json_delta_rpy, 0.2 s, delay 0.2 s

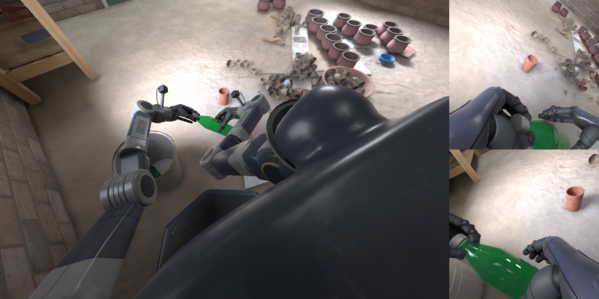R 453 -353 261, 18 76 -62, 82 -47 -34, 87, tips 15 -4 125, 21 98 126, 4 98 125, -12 98 122, -28 99 105. L 523 -279 317, -60 -61 -51, -80 46 38, 18, tips 15 -31 124, 22 -61 125, 3 -65 126, -12 -58 122, -28 -60 110. Camera 80 -46 864, 35 -33 -87, -68 -73 0

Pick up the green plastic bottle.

{"right": {"position": {"x": -9.2, "y": -8.6, "z": -8.0}, "rotation": {"roll": 10.2, "pitch": -5.8, "yaw": -5.4}}, "left": {"grip": 0.03}}
